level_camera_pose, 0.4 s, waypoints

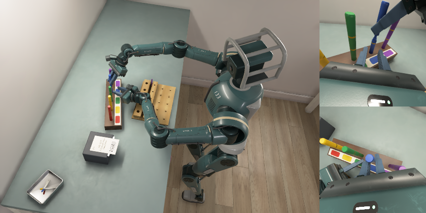R -208 1078 988, -46 82 -34, -60 0 80, 15. L -169 1129 962, -80 29 52, 55 0 84, 30. Base. Camera 1219, 6 80 60, 100 -7 0
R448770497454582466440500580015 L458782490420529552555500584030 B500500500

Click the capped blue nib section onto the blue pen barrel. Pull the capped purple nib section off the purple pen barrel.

R448775497454582466440500580000
